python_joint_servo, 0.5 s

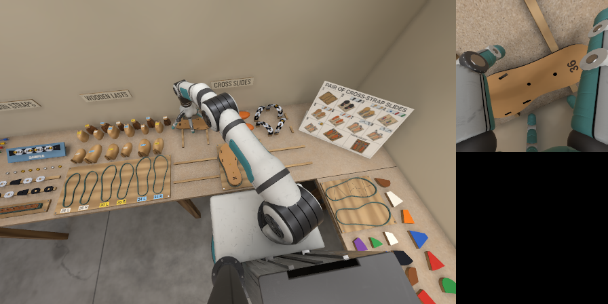R joints -25 75 45 0 60 21, 717 300 35, 0 0 -100, 100 6 0, 137, tips 0 -76 147, 113 -37 129, 45 62 147, -45 61 147, -112 -36 130. Torso joints 773. Base. Camera 9 179 862, 48 -7 -87, -15 -99 0
arm.servo_j([-0.428, 1.302, 0.791, 0.000, 1.050, 0.373])
arm.gripper.move(0.137)
arm.move_thumb(0.000, -0.076, 0.147)
arm.move_index(0.113, -0.037, 0.129)
arm.move_middle(0.045, 0.062, 0.147)
arm.move_ring(-0.045, 0.061, 0.147)
arm.move_little(-0.112, -0.036, 0.130)
torso.move(0.773)
base.move(0.000, 0.000, 0.000)

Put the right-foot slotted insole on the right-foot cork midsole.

arm.servo_j([-0.425, 1.347, 0.745, 0.000, 1.050, 0.371])
arm.gripper.move(0.121)
arm.move_thumb(0.000, -0.071, 0.147)
arm.move_middle(0.039, 0.054, 0.147)
arm.move_ring(-0.039, 0.054, 0.147)
arm.move_little(-0.113, -0.037, 0.129)
